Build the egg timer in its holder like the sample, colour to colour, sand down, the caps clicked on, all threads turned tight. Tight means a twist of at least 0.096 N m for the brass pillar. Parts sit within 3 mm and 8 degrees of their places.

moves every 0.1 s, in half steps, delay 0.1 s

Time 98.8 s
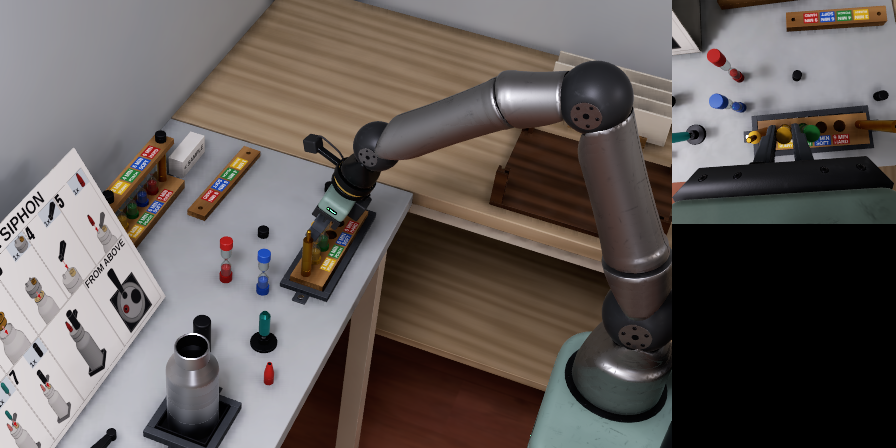C541 R514811601464592515538500593021e603706560

R501500499500500500504
hold
hold
hold
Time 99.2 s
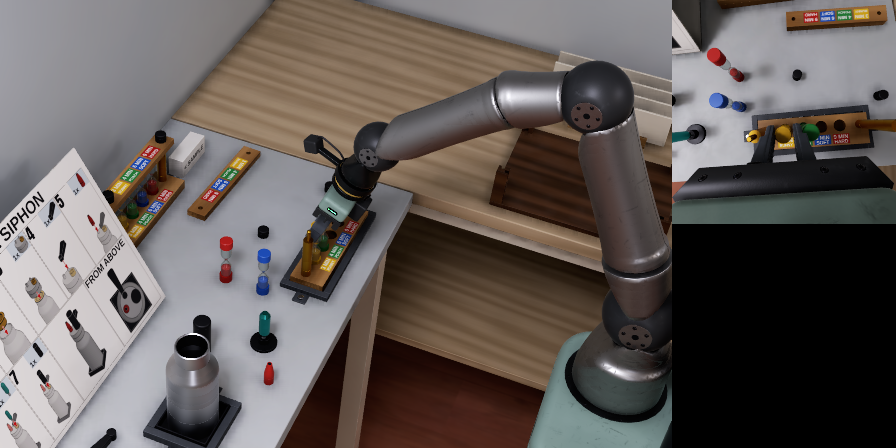C541 R514811601464592515538500593025e603706560

R499482501
R500458500500498500500
R495436494500496500500
R488420487499494499500
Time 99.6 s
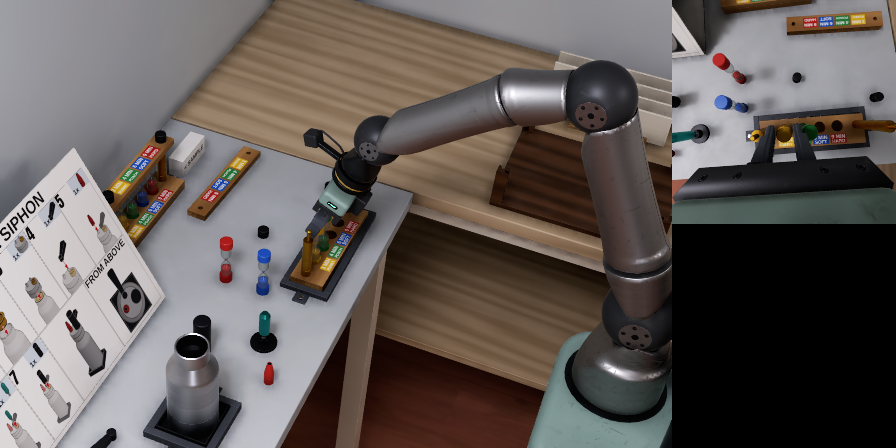C541 R514807601463592514537500593025e605705559

R469440466499492499500
R450480443500490497500
R436516431500490497500
R436534434500492500500
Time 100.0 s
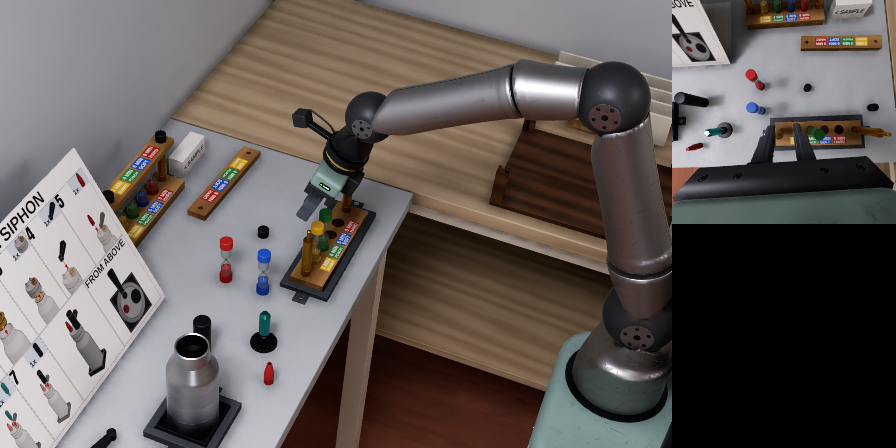C541 R508795594464592512532500595025e606705557

R452538455500494500500
R473534481500496500500
R487524498
R494514500
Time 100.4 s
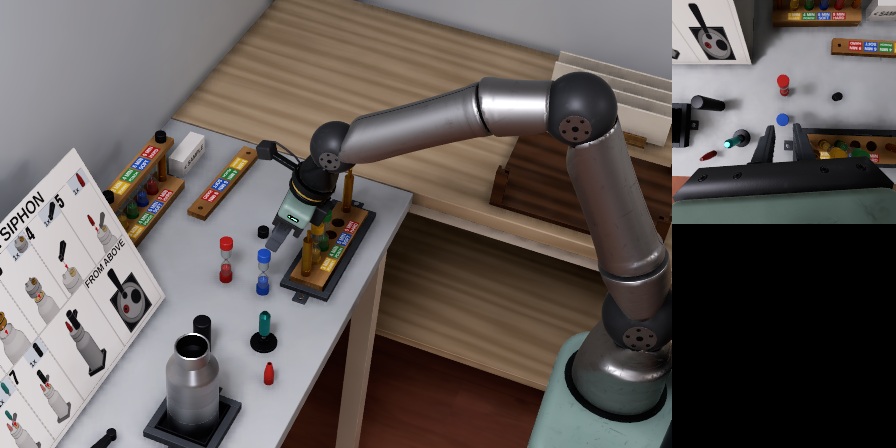C541 R497803584464593510527500596025e597708556

R496508498500498500500
hold
hold
R500500500
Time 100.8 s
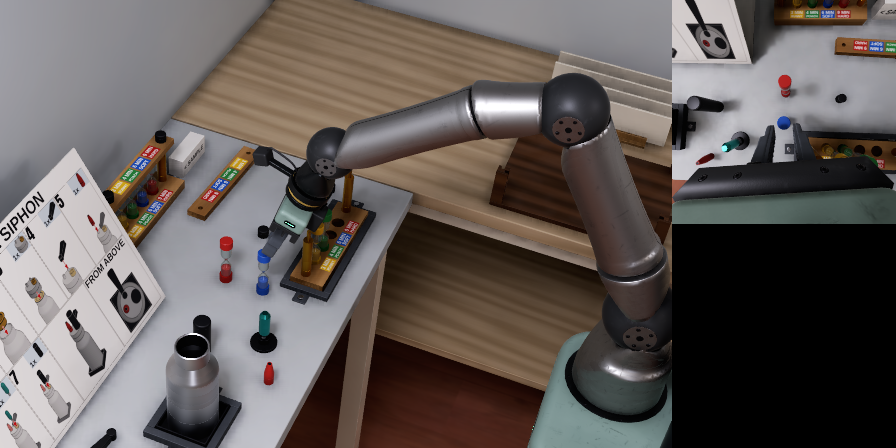C541 R496805584464593510526500597025e595709557

hold
hold
R493520501500500500515
R486538505
R483540505
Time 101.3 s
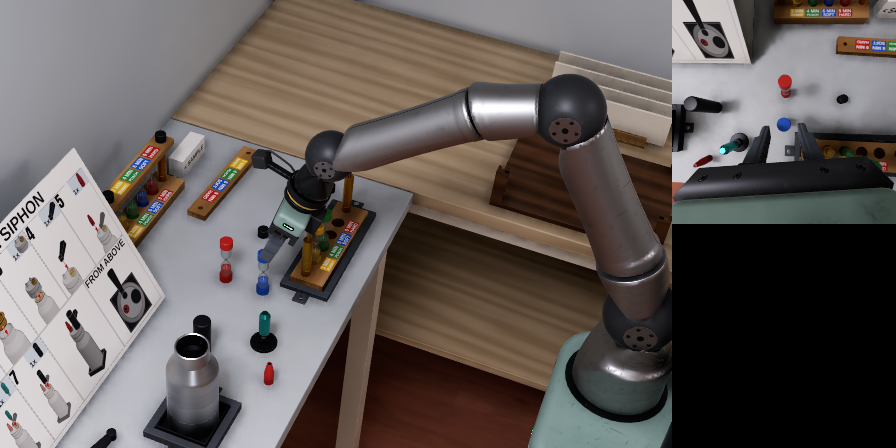C541 R495808584464593510526500597040e594710557

R489528502
R493518501
R496512501
hold
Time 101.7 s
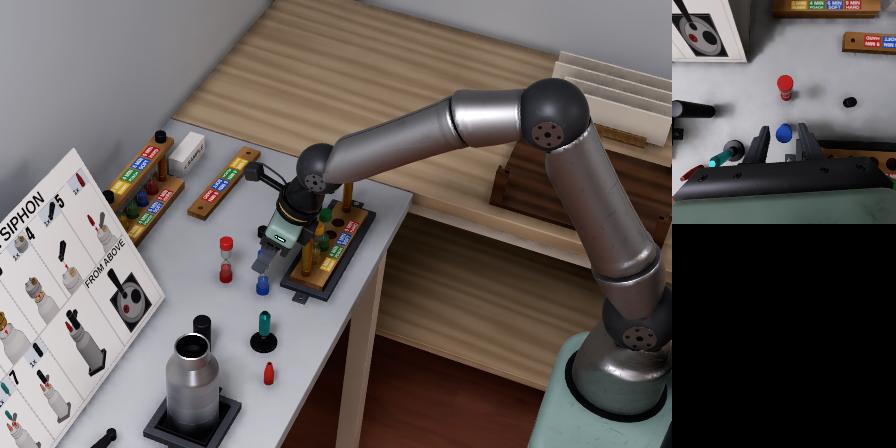C541 R493814585464593510526500597040e589713558

hold
hold
R500500500500500500477
hold
hold
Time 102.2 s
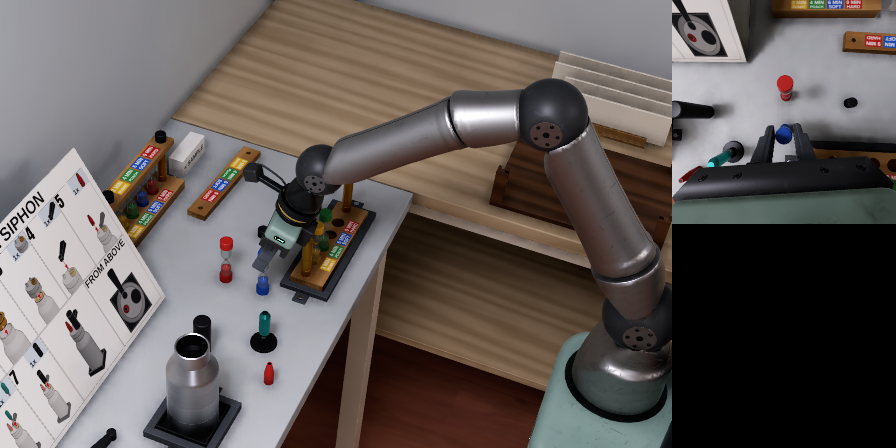C541 R493814585464593510526500597021e589713558

hold
R500486500
R500460500500502500495
R505432506
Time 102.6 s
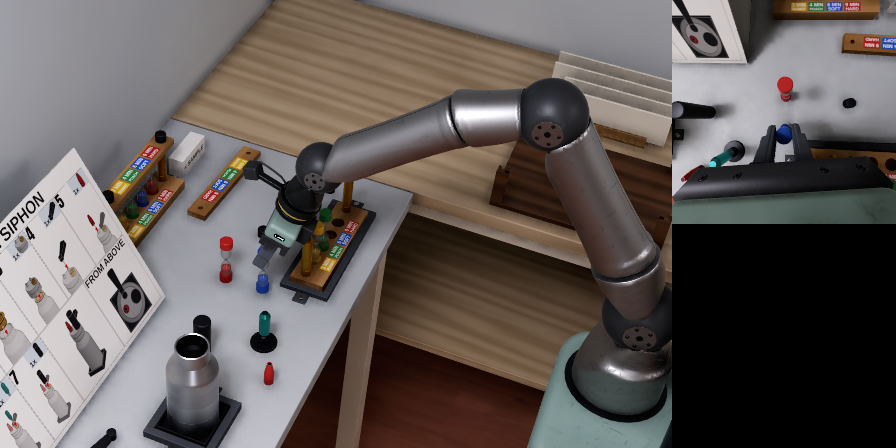C541 R492811585464593510526500596021e589713558

R513412515500504500500
R528410534
R545424551500504500500
R557440567500506500500
